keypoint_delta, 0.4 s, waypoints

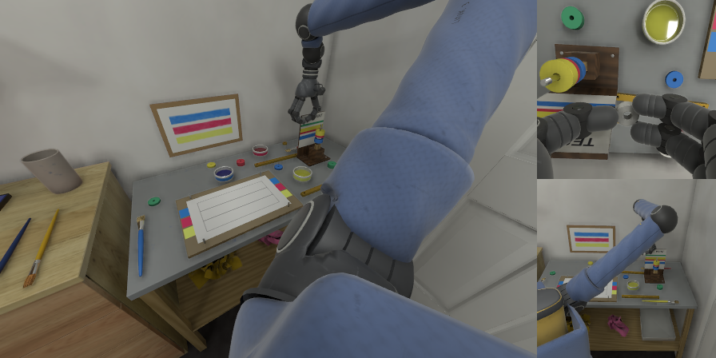R 160 289 805, -1 100 -1, -87 -2 -49, 12, tips 0 -19 158, 15 15 160, -15 15 160. Base. Head -63 37. Camera 504, 0 61 79, 100 0 0

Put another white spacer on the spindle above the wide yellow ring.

R578504520492500497512500508t500503498i500495497m500495497
